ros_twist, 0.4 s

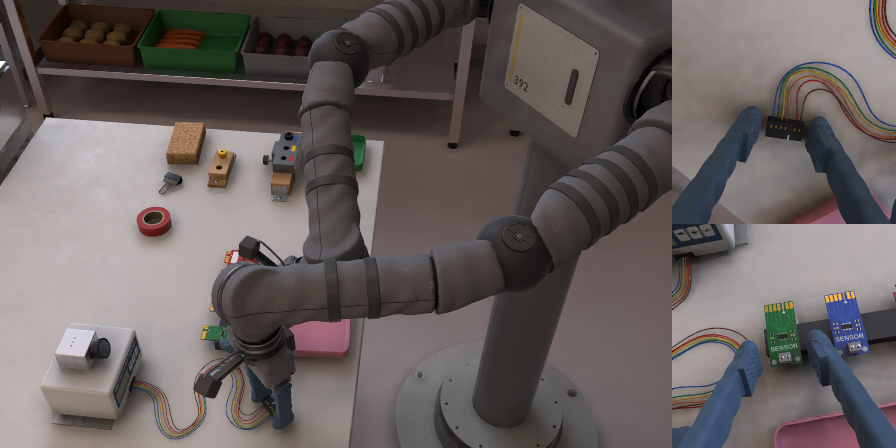R 688 7 33, 51 -40 -76, -61 -79 0, 41. L 697 145 17, -5 -1 -100, 11 -99 0, 41. Camera 932 726 973, -37 -62 -69, -86 51 0

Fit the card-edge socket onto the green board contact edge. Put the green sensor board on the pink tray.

right_twist: {linear: {x: 0.000, y: 0.000, z: 0.000}, angular: {x: 0.00, y: 0.00, z: 0.00}}
right_gripper: {position: 0.001}
left_twist: {linear: {x: 0.000, y: 0.000, z: 0.000}, angular: {x: 0.00, y: 0.00, z: 0.00}}
left_gripper: {position: 0.001}
